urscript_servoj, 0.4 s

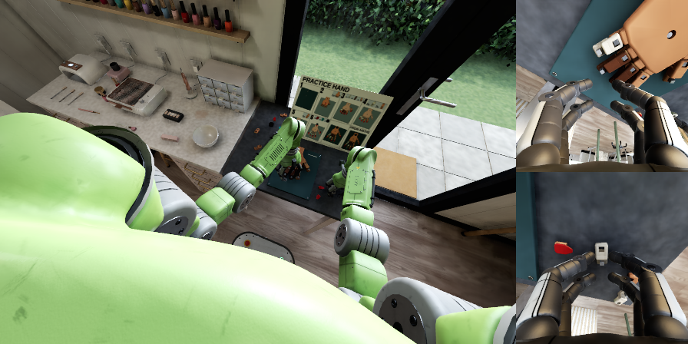R joints 0 -9 67 27 140 113 -148, 487 -210 24, -13 -5 -99, 36 -93 0, 18, tips 19 -17 146, 18 17 146, -18 17 146, -18 -17 146. L joints -17 1 47 48 144 133 -79, 470 24 61, -21 -17 -96, 66 -75 -1, 27, tips 19 21 146, 18 -22 147, -18 -22 147, -18 22 147. Torso joints 732. Base. Camera 92 23 798, 41 17 -90, 38 -93 0
servoj([0.0003, -0.1574, 1.1767, 0.4716, 2.4428, 1.9800, -2.5884]) # right
rq_move(219) # right
set_thumb([0.019, -0.017, 0.146]) # right
set_index([0.018, 0.017, 0.146]) # right
set_middle([-0.018, 0.017, 0.146]) # right
set_ring([-0.018, -0.017, 0.146]) # right
servoj([-0.2892, 0.0163, 0.8269, 0.8430, 2.5144, 2.3253, -1.3736]) # left
rq_move(200) # left
set_thumb([0.019, 0.021, 0.146]) # left
set_index([0.018, -0.022, 0.147]) # left
set_middle([-0.018, -0.022, 0.147]) # left
set_ring([-0.018, 0.022, 0.147]) # left
set_torso([0.732])
set_base([0.000, 0.000, 0.0000])

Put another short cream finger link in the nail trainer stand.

servoj([-0.0007, -0.1566, 1.1769, 0.4695, 2.4423, 1.9800, -2.5960]) # right
rq_move(220) # right
set_thumb([0.019, -0.017, 0.147]) # right
set_middle([-0.018, 0.010, 0.147]) # right
set_ring([-0.018, -0.011, 0.147]) # right
servoj([-0.1621, -0.2161, 0.8066, 1.2298, 2.5642, 2.2359, -0.5725]) # left
rq_move(201) # left
set_index([0.018, -0.022, 0.146]) # left
set_middle([-0.018, -0.022, 0.146]) # left
set_ring([-0.018, 0.021, 0.146]) # left
